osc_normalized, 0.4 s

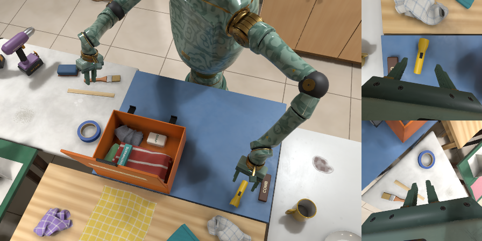R 559 -175 210, 33 11 -94, 93 11 34, 22. L 340 589 95, 36 13 -93, 34 -94 0, 71. Base. Camera 774 737 1368, -29 -37 -88, -76 65 -2

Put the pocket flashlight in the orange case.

[0.000, 0.000, 0.000, 0.000, 0.000, 0.000, 0.60, 0.030, 0.018, -0.119, 0.000, 0.001, 0.007, -0.24, 0.000, 0.000, 0.000]
